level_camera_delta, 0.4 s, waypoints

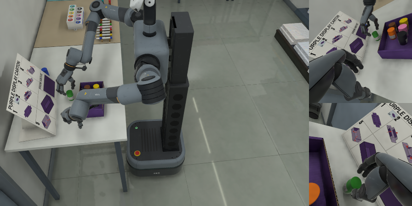R -488 1109 1042, 0 100 1, -69 1 -73, 42, tips 17 17 124, 26 76 125, 6 76 124, -13 40 66. L -373 1038 756, -1 100 1, 77 1 -63, 52, tips 16 -12 124, 27 -81 125, 6 -81 124, -13 -40 66. Base. Camera 1989, 1 76 65, 100 -2 0

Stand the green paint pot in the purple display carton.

R500517499500499500488t500506500i500493500m500493500r500500499 L500500500500500501501t500500500i500500500r500500499 B500500500
